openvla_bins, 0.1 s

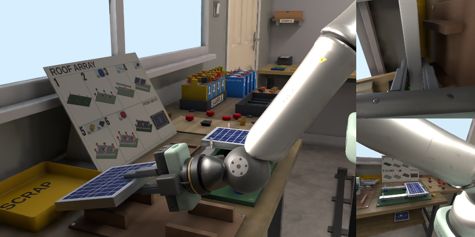R -84 121 725, -88 17 45, 25 96 14, 18. Base. Camera 1197, -1 -97 -26

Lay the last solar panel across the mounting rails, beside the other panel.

129 123 127 128 129 129 1 128 128 128
